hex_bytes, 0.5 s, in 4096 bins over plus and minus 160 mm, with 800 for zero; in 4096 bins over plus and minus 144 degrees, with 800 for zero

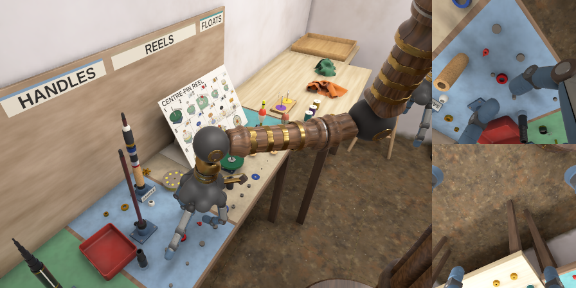R 722 579 823, 0 100 0, -95 0 32, 195, tips 0 -110 179, 109 0 179, 0 109 179, -109 0 179. L -52 657 475, -14 99 4, 87 15 -47, 25, tips 0 22 163, 146 0 158, 0 -22 163, -145 0 159. Base. Camera 764, 0 63 78, 100 0 0

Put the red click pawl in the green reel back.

80080080080080080000080080080080080080080080080080080080095184488D7D1824A0DDF4800800800800800800800800800800800800800800800
